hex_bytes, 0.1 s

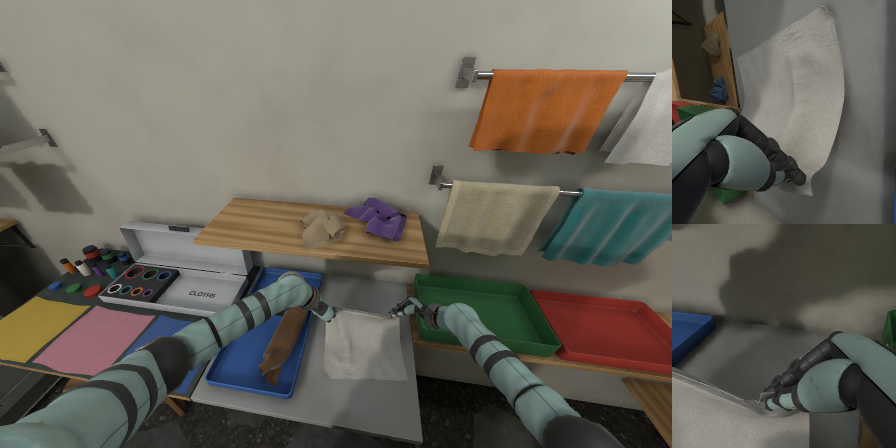R 177 670 440, -77 64 -1, 10 14 98, 0, tips 12 38 105, 18 42 105, 3 40 105. L -32 670 456, 7 77 64, -80 -34 49, 0, tips 9 -46 102, 17 -33 102, 2 -46 109. Base. Head 9 36. Camera 769, 0 59 81, 100 0 0

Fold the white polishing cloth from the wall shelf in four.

7F97D58017F18077C5FFF8008008008008008008008008008147E17EB80B81D7F7FFF800800800800800800800800800800800800800800
